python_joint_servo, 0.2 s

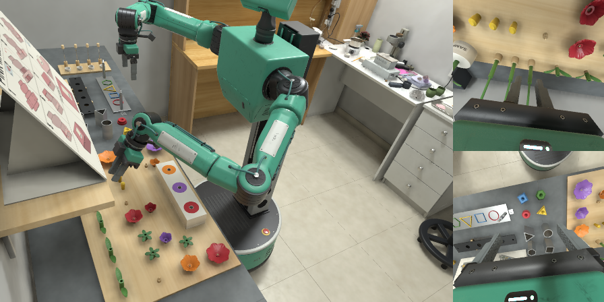R joints 95 57 -80 117 -81 101 -117, 497 -266 266, 0 0 -100, 2 100 0, 110. L joints 68 39 -70 102 48 -83 58, 690 179 137, 52 0 -85, 1 100 0, 28. Torso joints 613. Base. Camera 880 1002 922, -47 -63 -62, -86 50 15
right.servo_j([1.662, 0.995, -1.390, 2.050, -1.409, 1.771, -2.049])
right.gripper.move(0.110)
left.servo_j([1.195, 0.672, -1.218, 1.784, 0.832, -1.446, 1.020])
left.gripper.move(0.028)
torso.move(0.613)
base.move(0.000, 0.000, 0.000)

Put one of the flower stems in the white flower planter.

right.servo_j([1.662, 0.995, -1.390, 2.051, -1.408, 1.771, -2.048])
left.servo_j([1.180, 0.564, -1.242, 1.648, 0.739, -1.369, 1.010])
